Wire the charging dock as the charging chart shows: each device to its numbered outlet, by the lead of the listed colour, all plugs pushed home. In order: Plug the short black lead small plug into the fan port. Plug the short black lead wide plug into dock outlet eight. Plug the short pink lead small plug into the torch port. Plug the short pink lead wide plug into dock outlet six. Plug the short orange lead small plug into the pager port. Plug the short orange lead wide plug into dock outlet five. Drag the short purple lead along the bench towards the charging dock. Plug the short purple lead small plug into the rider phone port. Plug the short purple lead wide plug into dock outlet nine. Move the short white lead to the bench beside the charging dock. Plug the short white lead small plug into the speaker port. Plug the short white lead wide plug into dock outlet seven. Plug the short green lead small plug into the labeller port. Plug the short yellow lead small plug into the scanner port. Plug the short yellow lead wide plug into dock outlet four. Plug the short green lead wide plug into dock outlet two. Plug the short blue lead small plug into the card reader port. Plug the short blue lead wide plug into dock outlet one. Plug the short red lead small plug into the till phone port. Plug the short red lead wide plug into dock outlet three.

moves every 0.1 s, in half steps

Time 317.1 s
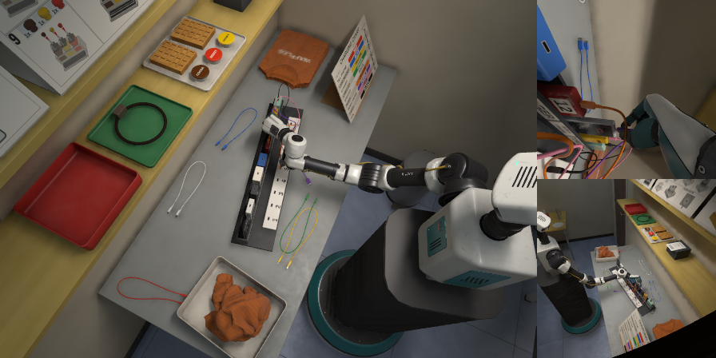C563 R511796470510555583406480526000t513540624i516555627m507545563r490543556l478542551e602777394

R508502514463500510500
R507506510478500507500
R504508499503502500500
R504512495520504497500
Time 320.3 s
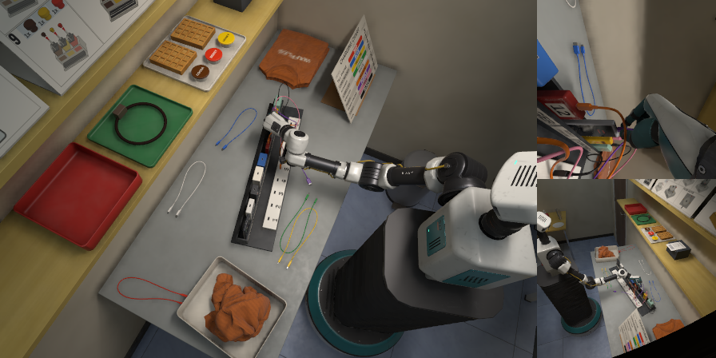C563 R512796471508561578407476528000t512540624i516556627m507545563r490543556l478542551e603777395

Rt500498500i500502500
Rt500496500i500504500
Rt501492500i499511500m500499502r500499502l500499501
Rt503485499i499518498m500499505l501498503
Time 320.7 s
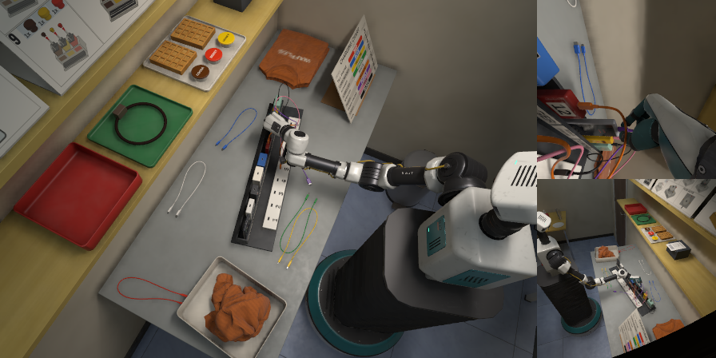C563 R512797471509562578407477529001t512536625i516559627m507545563r490543557l478542551e603777395

Rt503490500i499515497m500500506r500498506l501497504
Ri500504498r500500504l501499505
Rt501500500i500496500m500500506r500499503
Rr500500502l500499503
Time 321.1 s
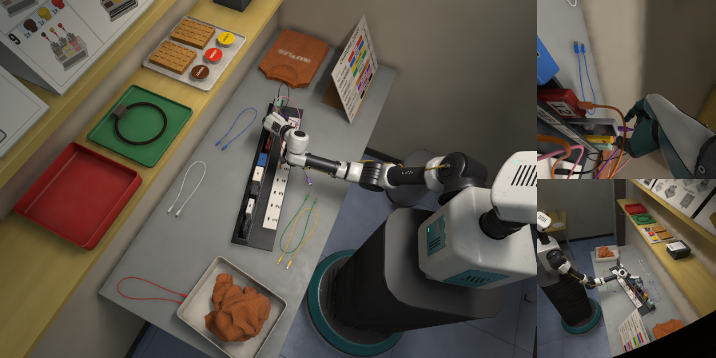C563 R512797471509561578407476529017t515526624i515570625m507545570r490542562l479540556e603777395

Rm500500502l500500502
Rm499500502r500500502l500500502
R502494499r499500502
R502490499l500500501
R502488499m500499501r500500502
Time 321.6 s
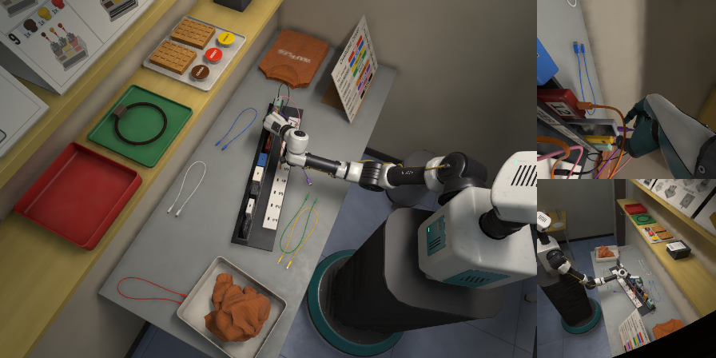C563 R512796471508562578407476529014t515527624i515567625m506544574r490541565l479539559e603777395

R502490496r500499501
hold
hold
hold
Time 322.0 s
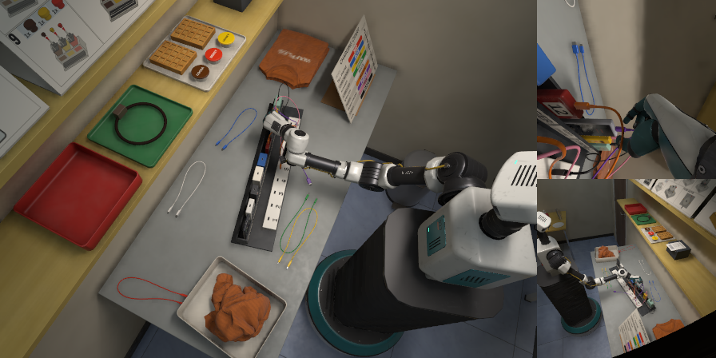C563 R512796471508561578407476528014t515527624i515567625m506543575r490540566l478539559e603777395

R499472478500502500500
R496444461
R494416452503502500500
R498408457504504502500
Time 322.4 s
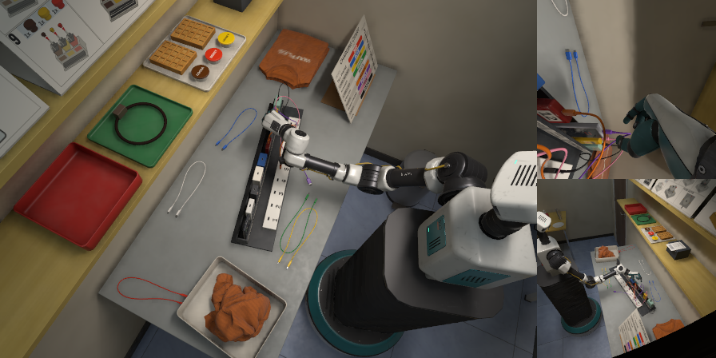C563 R511785465509561579407476529014t515527624i515567625m506543575r490540566l478539559e601777392

R498404467
R499416478504502502500
R500448490
hold
